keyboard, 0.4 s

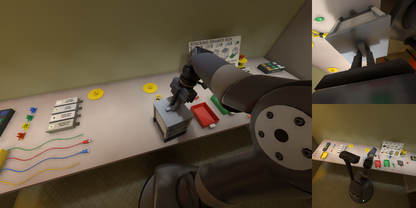R 79 421 335, -30 94 -15, 41 -1 -91, 15. Base. Camera 613, 0 77 64, 100 0 0

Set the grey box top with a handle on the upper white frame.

> f11 x15
